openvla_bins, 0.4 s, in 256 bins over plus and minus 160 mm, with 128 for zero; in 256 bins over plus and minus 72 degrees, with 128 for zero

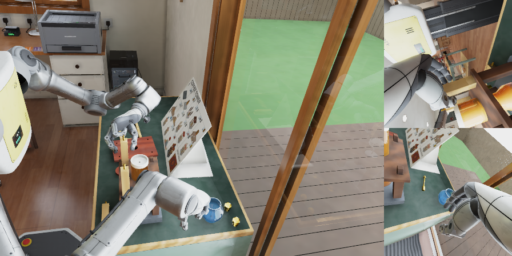R -6 272 863, -9 82 57, 54 -44 72, 40, tips 14 22 134, 25 78 136, 7 78 135, -11 44 71. L -241 69 1017, 18 84 -51, 96 -4 27, 40, tips 14 -22 134, 26 -78 135, 7 -79 135, -11 -44 70. Base. Camera 866, 9 -82 -57

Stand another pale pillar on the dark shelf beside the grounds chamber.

128 128 128 128 128 128 99 128 128 128 128 128 128 128 128 128 128 128 128 126 112 132 128 128 128 97 128 128 128 128 128 128 128 128 128 128 128 128 128 128 128
